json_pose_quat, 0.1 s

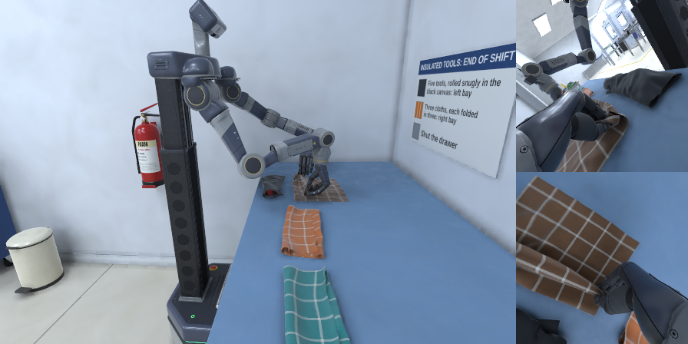R 465 -81 859, -64 10 -76, 76 0 -65, 0, tips 17 40 124, 22 52 126, 4 48 126, -13 47 122, -27 49 109. L 447 154 863, -20 -40 -89, 40 80 -45, 0, tips 14 -42 124, 23 -52 126, 3 -48 125, -13 -47 121, -28 -48 109. Base. Camera 389 -1168 1282, -12 95 -30, 99 11 -4
{"right": {"position": [0.465, -0.081, 0.859], "rotation": [0.277, -0.675, -0.650, 0.210], "gripper": 0.000, "thumb": [0.017, 0.040, 0.124], "index": [0.022, 0.052, 0.126], "middle": [0.004, 0.048, 0.126], "ring": [-0.013, 0.047, 0.122], "little": [-0.027, 0.049, 0.109]}, "left": {"position": [0.447, 0.154, 0.863], "rotation": [0.051, -0.226, -0.947, 0.224], "gripper": 0.000, "thumb": [0.014, -0.042, 0.124], "index": [0.023, -0.052, 0.126], "middle": [0.003, -0.048, 0.125], "ring": [-0.013, -0.047, 0.121], "little": [-0.028, -0.048, 0.109]}, "base": [0.000, 0.000, 0.000]}

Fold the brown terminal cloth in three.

{"right": {"position": [0.466, -0.083, 0.857], "rotation": [0.279, -0.675, -0.650, 0.210], "thumb": [0.017, 0.054, 0.119], "index": [0.020, 0.041, 0.122], "middle": [0.005, 0.043, 0.123]}, "left": {"position": [0.447, 0.155, 0.862], "rotation": [0.039, -0.165, -0.950, 0.263], "thumb": [0.017, -0.060, 0.117], "index": [0.019, -0.038, 0.120], "middle": [0.005, -0.043, 0.122]}}
